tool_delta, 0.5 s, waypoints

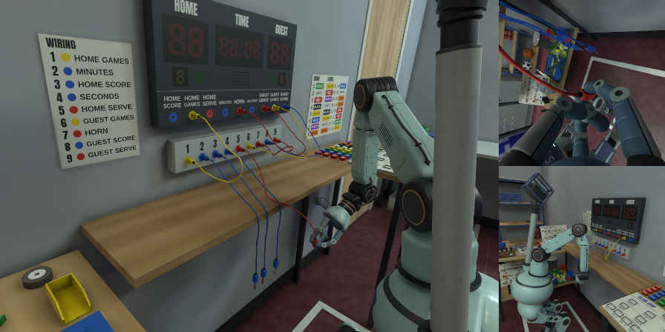R 254 543 838, -69 62 -37, 55 78 30, 21, tips 0 28 100, 13 4 146, -13 5 146. Base. Camera 1262, 1 32 95, 100 -5 0

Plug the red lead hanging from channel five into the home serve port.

R497416383453494492485t500500500i491499497m510499496 B500500500
